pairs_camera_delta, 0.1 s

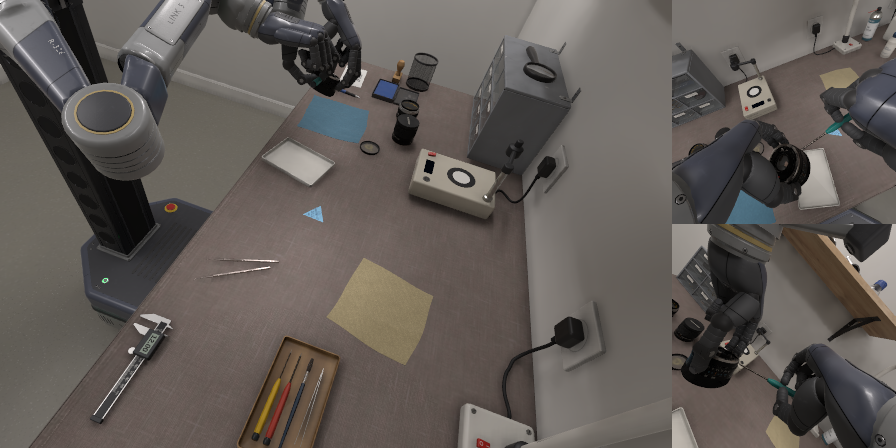R -27 -262 673, 33 74 59, 94 -23 -25, 0, tips 18 35 107, 19 54 109, 7 45 64, -10 43 57, -22 42 52. L -22 -315 765, -47 75 47, -87 -48 -10, 56, tips 15 -13 125, 24 -83 126, 6 -84 125, -10 -43 55, -22 -42 51. Camera 596, 16 -64 -75

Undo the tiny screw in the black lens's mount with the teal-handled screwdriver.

R: position x=+0 y=-1 z=+0 rotation rx=-1.1 ry=+4.3 rz=-7.9 thumb thumb_x=+0 thumb_y=+5 thumb_z=-2 index index_x=+0 index_y=-4 index_z=-2 middle middle_x=+0 middle_y=+0 middle_z=+0 little little_x=+0 little_y=+0 little_z=+0 | L: position x=+0 y=+0 z=-1 grip=-15 thumb thumb_x=+1 thumb_y=-22 thumb_z=-4 index index_x=-1 index_y=+10 index_z=-1 middle middle_x=+0 middle_y=+11 middle_z=-2 ring ring_x=+0 ring_y=+0 ring_z=+0 little little_x=+0 little_y=+0 little_z=+0
